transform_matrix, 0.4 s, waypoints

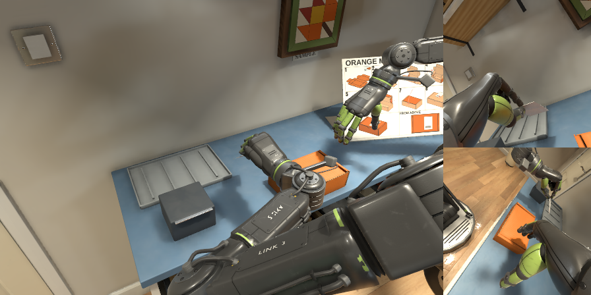R 418 -132 157, 0 -9 -100, -2 100 -9, 96, tips 15 -12 123, 21 106 124, 4 107 126, -13 107 122, -28 104 102. L 483 190 163, 79 1 -62, -61 -16 -78, 0, tips 15 -33 123, 18 -45 123, 6 -44 70, -10 -40 62, -21 -40 56. Base. Camera -57 514 620, 75 -33 -58, -42 -91 -4
right matrix: -1.000 -0.023 0.005 0.418 -0.023 0.996 -0.086 -0.132 -0.003 -0.086 -0.996 0.157; gripper: 0.096; thumb: 0.015 -0.012 0.123; index: 0.021 0.106 0.124; middle: 0.004 0.107 0.126; ring: -0.013 0.107 0.122; little: -0.028 0.104 0.102
left matrix: 0.106 -0.606 0.788 0.483 -0.987 -0.160 0.010 0.190 0.120 -0.779 -0.615 0.163; gripper: 0.000; thumb: 0.015 -0.033 0.123; index: 0.018 -0.045 0.123; middle: 0.006 -0.044 0.070; ring: -0.010 -0.040 0.062; little: -0.021 -0.040 0.056
base: 0.000 0.000 0.000

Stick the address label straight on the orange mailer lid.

right matrix: -1.000 -0.023 0.005 0.418 -0.023 0.996 -0.084 -0.132 -0.003 -0.084 -0.996 0.157; index: 0.021 0.106 0.125; middle: 0.004 0.106 0.125
left thumb: 0.016 -0.040 0.122; index: 0.019 -0.039 0.121; middle: 0.006 -0.044 0.065; ring: -0.010 -0.040 0.058; little: -0.021 -0.040 0.053
